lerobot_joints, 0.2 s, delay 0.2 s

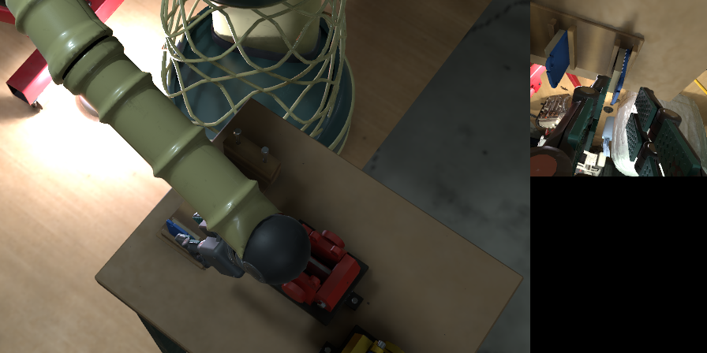R joints 118 -3 57 73 126 106 -5, 729 102 121, -24 -54 -81, 91 -40 0, 30. Torso joints 535. Camera 1081 286 1226, -39 -9 -92, -22 97 -1
{"j1.pos": 118.3, "j2.pos": -3.3, "j3.pos": 57.2, "j4.pos": 73.3, "j5.pos": 126.1, "j6.pos": 105.9, "j7.pos": -5.1, "grip.pos": 27, "t1.pos": 534.8}

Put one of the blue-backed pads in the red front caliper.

{"j1.pos": 121.2, "j2.pos": -0.6, "j3.pos": 52.9, "j4.pos": 80.4, "j5.pos": 128.3, "j6.pos": 100.3, "j7.pos": -5.2, "grip.pos": 20, "t1.pos": 533.1}
